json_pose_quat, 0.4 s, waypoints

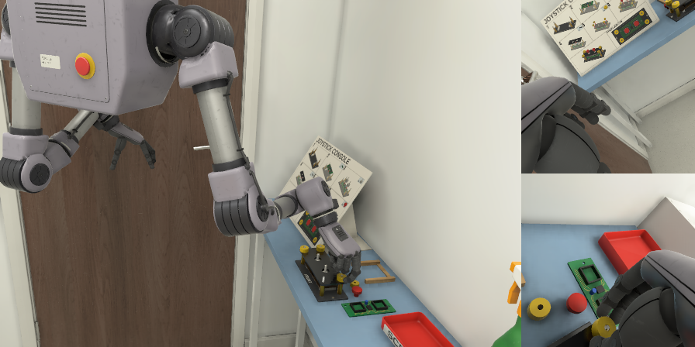R 287 -507 865, 0 0 -100, -35 -94 0, 20, tips 15 30 124, 22 64 126, 5 66 125, -11 40 66, -27 38 60. L 320 189 1019, 0 0 -100, -70 72 0, 96, tips 15 12 123, 26 -105 124, 5 -106 125, -16 -106 122, -40 -102 103. Base. Camera -721 -684 1484, 87 37 -34, 41 -91 6
{"right": {"position": [0.287, -0.507, 0.865], "rotation": [0.000, -0.984, 0.179, 0.000], "gripper": 0.020, "thumb": [0.015, 0.030, 0.124], "index": [0.022, 0.064, 0.126], "middle": [0.005, 0.066, 0.125], "ring": [-0.011, 0.040, 0.066], "little": [-0.027, 0.038, 0.060]}, "left": {"position": [0.320, 0.189, 1.019], "rotation": [0.001, 0.376, -0.927, 0.002], "gripper": 0.096, "thumb": [0.015, 0.012, 0.123], "index": [0.026, -0.105, 0.124], "middle": [0.005, -0.106, 0.125], "ring": [-0.016, -0.106, 0.122], "little": [-0.040, -0.102, 0.103]}, "base": [0.000, 0.000, 0.000]}

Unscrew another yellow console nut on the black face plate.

{"right": {"position": [0.285, -0.506, 0.864], "rotation": [-0.001, -0.974, -0.226, 0.001], "gripper": 0.002, "thumb": [0.016, 0.048, 0.118], "index": [0.021, 0.054, 0.122], "middle": [0.005, 0.055, 0.121], "ring": [-0.011, 0.040, 0.062], "little": [-0.027, 0.038, 0.056]}, "left": {"position": [0.320, 0.190, 1.019]}}
